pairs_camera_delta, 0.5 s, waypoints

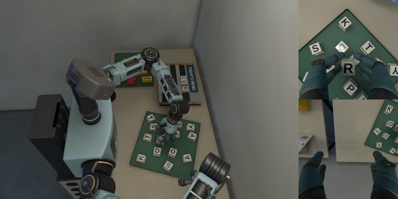R 181 324 834, 0 60 80, -8 -80 60, 112, tips 19 -66 131, 19 66 131, -19 66 131, -19 -66 131. L 66 196 1206, -32 72 62, -53 -68 51, 18, tips 19 18 129, 19 -15 129, -19 -24 131, -19 24 131. Base. Camera 1162, 0 -60 -80

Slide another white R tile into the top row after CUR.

R: position x=+0 y=+0 z=+0 rotation rx=-0.1 ry=+0.1 rz=+0.0 thumb thumb_x=+0 thumb_y=+0 thumb_z=+0 index index_x=+0 index_y=+0 index_z=+0 middle middle_x=+0 middle_y=+0 middle_z=+0 ring ring_x=+0 ring_y=+0 ring_z=+0 | L: position x=+57 y=-81 z=+61 rotation rx=+0.3 ry=-27.6 rz=-36.4 grip=-1 thumb thumb_x=+0 thumb_y=+0 thumb_z=+0 index index_x=+0 index_y=+0 index_z=+0 middle middle_x=+0 middle_y=+9 middle_z=-3 ring ring_x=+0 ring_y=-9 ring_z=-3 | base forward=+0 left=+0 turn_left=+0.0
